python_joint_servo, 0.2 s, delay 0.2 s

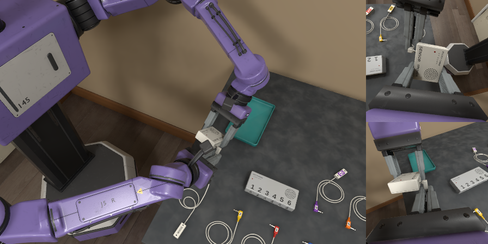R joints 83 16 87 70 110 40 -56, 608 124 96, 18 81 -56, 98 -19 3, 9. L joints 114 37 46 73 -2 -79 109, 578 189 95, -12 -56 -82, -98 21 0, 60. Torso joints 676. Camera 720 -223 762, -30 49 -82, 85 53 1
right.servo_j([1.454, 0.281, 1.513, 1.226, 1.926, 0.694, -0.975])
right.gripper.move(0.009)
left.servo_j([1.987, 0.654, 0.798, 1.278, -0.036, -1.386, 1.907])
left.gripper.move(0.060)
torso.move(0.676)

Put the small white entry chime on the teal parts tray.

right.servo_j([1.466, 0.303, 1.495, 1.300, 1.899, 0.652, -0.937])
right.gripper.move(0.000)
left.servo_j([1.986, 0.649, 0.798, 1.272, -0.034, -1.382, 1.914])
left.gripper.move(0.050)
